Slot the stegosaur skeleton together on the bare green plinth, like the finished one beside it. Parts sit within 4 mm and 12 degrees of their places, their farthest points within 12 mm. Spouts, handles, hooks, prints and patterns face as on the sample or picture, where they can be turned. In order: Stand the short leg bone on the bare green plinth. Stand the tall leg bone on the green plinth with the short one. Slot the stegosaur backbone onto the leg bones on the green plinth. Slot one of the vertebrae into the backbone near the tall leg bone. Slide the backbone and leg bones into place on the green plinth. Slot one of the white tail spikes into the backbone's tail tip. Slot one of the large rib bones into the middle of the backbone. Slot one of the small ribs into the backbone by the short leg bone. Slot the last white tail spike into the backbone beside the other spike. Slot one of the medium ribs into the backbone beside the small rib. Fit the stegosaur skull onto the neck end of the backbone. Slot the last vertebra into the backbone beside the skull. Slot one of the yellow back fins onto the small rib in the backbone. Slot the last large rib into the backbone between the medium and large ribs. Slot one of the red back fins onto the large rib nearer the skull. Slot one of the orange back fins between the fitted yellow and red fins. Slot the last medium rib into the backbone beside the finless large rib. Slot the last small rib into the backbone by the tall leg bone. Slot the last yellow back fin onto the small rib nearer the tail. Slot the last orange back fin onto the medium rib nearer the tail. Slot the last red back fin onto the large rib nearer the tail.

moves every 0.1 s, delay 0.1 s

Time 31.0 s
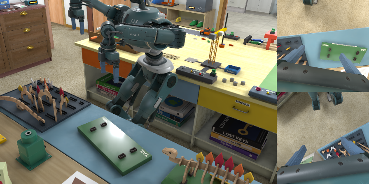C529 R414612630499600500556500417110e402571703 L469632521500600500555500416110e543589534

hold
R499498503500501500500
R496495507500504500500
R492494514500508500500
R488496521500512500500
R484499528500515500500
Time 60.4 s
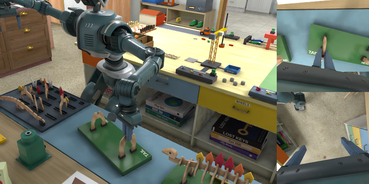C529 R299621662500600500427500431110e339598717 L492663449499600500438500578014e519608519

hold
L500499500
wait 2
L500499500
L500497500
L500491500
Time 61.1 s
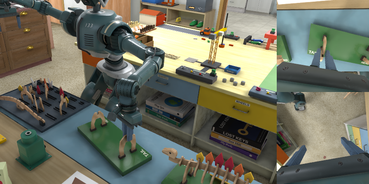C529 R299620662500600500427500431110e339598717 L492662449499600500438500578015e520608519

L499484500
L495475503500502500500
L488470507500503500500
L474474514500507500500
L461484521501510500500
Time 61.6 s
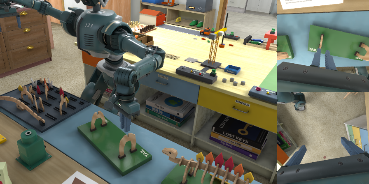C529 R299620662500600500427500431110e339598717 L488651451499600499440500580015e520607519

L453495525501512500500
L451503526500513500500
L451506526500513500500
L452506526500513500500
L452507526500513500500
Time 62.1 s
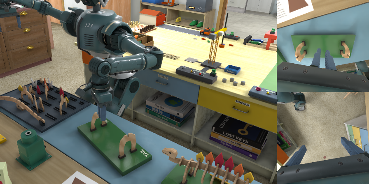C529 R299620662500600500427500431110e339598717 L464650464500600500459500591015e517607518

L452507526501513500500
L452506526501512501500e481500489
L452506527500512501500e478499488
L452506527500513500500
L452507526500513500500
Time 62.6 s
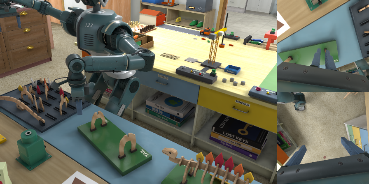C529 R299621662500600501427500431110e339598717 L439653479500600499482500598015e508608513

L452506526500513500500
L452506526500513500500
L452506526500513500500
L452507526500512501500
L452507526500512501500
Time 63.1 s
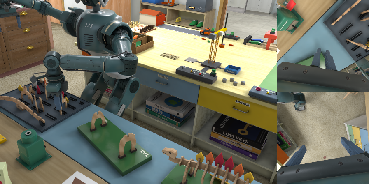C529 R299620662500600500427500431110e339598717 L414656493500600499505501600015e490610508

L452507526500513500500e456499497
L452506526500513500500e456500500
L452505526500513500500e455503503
L452506526501512500500e453504506
L452507526500512500500e452503509
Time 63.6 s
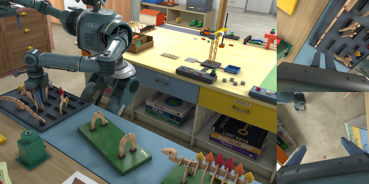C529 R299620662500600501427500431110e339597717 L389660508500600500528500596015e467611507

L452506526500513501500e453502512
L452506526500513501500e453501516
L453506525500512501500
L456506524500512501500
L462507521500510500500
